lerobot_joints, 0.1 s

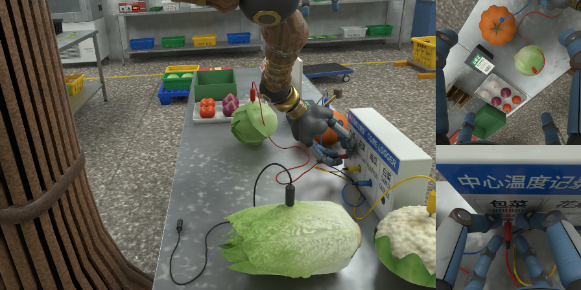R joints 1 83 -128 87 32 -62 -109, 758 123 75, 69 4 -72, -46 -74 -48, 36, tips 0 -27 177, 27 2 178, -1 29 179, -28 0 179. L joints 63 97 -80 102 98 -98 130, 665 385 456, 0 0 -100, 0 -100 0, 195, tips 0 110 179, 110 0 179, 0 -110 179, -110 0 179. Torso joints 443. Camera 479 -913 571, -7 91 -41, 100 5 -5
{"right_j1.pos": 0.8, "right_j2.pos": 82.7, "right_j3.pos": -127.7, "right_j4.pos": 86.7, "right_j5.pos": 31.5, "right_j6.pos": -62.1, "right_j7.pos": -108.6, "right_grip.pos": 18, "right_thumb_x.pos": 0.0, "right_thumb_y.pos": -26.6, "right_thumb_z.pos": 177.0, "right_index_x.pos": 27.4, "right_index_y.pos": 1.9, "right_index_z.pos": 177.9, "right_middle_x.pos": -1.0, "right_middle_y.pos": 28.9, "right_middle_z.pos": 178.7, "right_ring_x.pos": -28.2, "right_ring_y.pos": 0.1, "right_ring_z.pos": 178.7, "left_j1.pos": 62.5, "left_j2.pos": 96.7, "left_j3.pos": -80.5, "left_j4.pos": 101.7, "left_j5.pos": 98.5, "left_j6.pos": -97.8, "left_j7.pos": 130.4, "left_grip.pos": 100, "left_thumb_x.pos": 0.0, "left_thumb_y.pos": 109.7, "left_thumb_z.pos": 178.8, "left_index_x.pos": 109.8, "left_index_y.pos": 0.0, "left_index_z.pos": 178.8, "left_middle_x.pos": 0.0, "left_middle_y.pos": -109.7, "left_middle_z.pos": 178.9, "left_ring_x.pos": -109.8, "left_ring_y.pos": 0.0, "left_ring_z.pos": 178.8, "t1.pos": 443.5}

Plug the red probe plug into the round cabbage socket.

{"right_j1.pos": -0.4, "right_j2.pos": 77.8, "right_j3.pos": -130.5, "right_j4.pos": 87.1, "right_j5.pos": 13.8, "right_j6.pos": -72.4, "right_j7.pos": -98.3, "right_grip.pos": 22, "right_thumb_x.pos": 0.0, "right_thumb_y.pos": -32.6, "right_thumb_z.pos": 180.0, "right_index_x.pos": 32.7, "right_index_y.pos": -0.4, "right_index_z.pos": 180.2, "right_middle_x.pos": -1.4, "right_middle_y.pos": 29.3, "right_middle_z.pos": 178.5, "right_ring_x.pos": -28.4, "right_ring_y.pos": 0.5, "right_ring_z.pos": 178.5, "left_j1.pos": 62.5, "left_j2.pos": 96.8, "left_j3.pos": -80.4, "left_j4.pos": 101.6, "left_j5.pos": 98.6, "left_j6.pos": -97.9, "left_j7.pos": 130.3, "left_grip.pos": 100, "left_thumb_x.pos": 0.0, "left_thumb_y.pos": 109.7, "left_thumb_z.pos": 178.8, "left_index_x.pos": 109.8, "left_index_y.pos": 0.0, "left_index_z.pos": 178.8, "left_middle_x.pos": 0.0, "left_middle_y.pos": -109.7, "left_middle_z.pos": 178.9, "left_ring_x.pos": -109.8, "left_ring_y.pos": 0.0, "left_ring_z.pos": 178.8, "t1.pos": 442.0}
